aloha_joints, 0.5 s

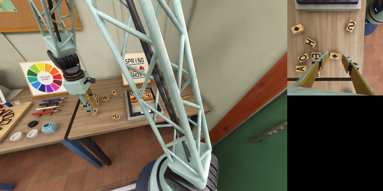R joints -25 24 117 -1 39 -39, 603 259 75, -1 -2 -100, -91 42 0, 62. Torso joints 9. Base. Head -29 43. Camera 53 170 584, 64 -36 -68, -49 -87 0
[-0.433, 0.418, 2.051, -0.023, 0.687, -0.683, 0.35, 0.009, 0.000, 0.000, 0.000, -0.514, 0.750]

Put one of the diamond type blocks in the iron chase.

[-0.431, 0.433, 2.067, -0.005, 0.642, -0.689, 0.35, 0.009, 0.000, 0.000, 0.000, -0.512, 0.751]
